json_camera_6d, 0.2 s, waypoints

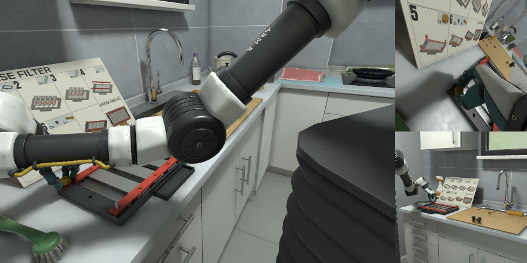R -315 111 520, 2 90 43, 10 -43 90, 22, tips 14 28 124, 24 65 125, 6 66 125, -10 43 56, -22 42 51. Base. Camera 359, -2 -90 -43
{"arm": {"position": [-0.315, 0.111, 0.520], "rotation": [-0.994, -0.025, 0.103, 0.104, -0.427, 0.898], "gripper": 0.022, "thumb": [0.014, 0.028, 0.124], "index": [0.024, 0.065, 0.125], "middle": [0.006, 0.066, 0.125], "ring": [-0.010, 0.043, 0.056], "little": [-0.022, 0.042, 0.051]}, "base": [0.000, 0.000, 0.000]}

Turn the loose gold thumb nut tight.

{"arm": {"position": [-0.314, 0.111, 0.521], "rotation": [-0.918, 0.186, -0.350, -0.396, -0.382, 0.835], "gripper": 0.025, "thumb": [0.014, 0.027, 0.124], "index": [0.024, 0.067, 0.125], "middle": [0.006, 0.067, 0.125], "ring": [-0.010, 0.043, 0.056], "little": [-0.021, 0.041, 0.051]}, "base": [0.000, 0.000, 0.000]}
